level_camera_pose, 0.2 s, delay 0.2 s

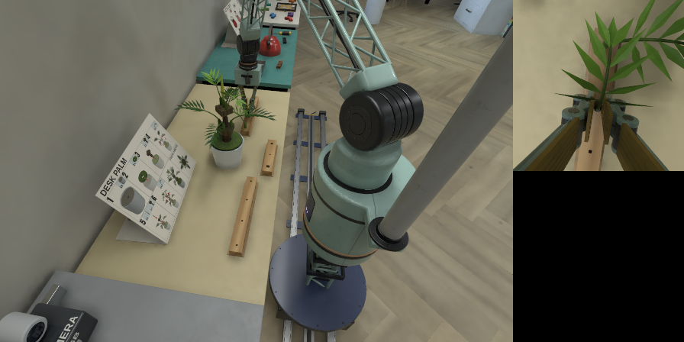R -29 784 1190, 0 100 -4, -99 1 15, 11. Base. Camera 1583, 1 72 69, 100 -2 0
R493696548500600496401501515011 B500500500

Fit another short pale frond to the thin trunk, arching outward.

R493690547500600495401501515000
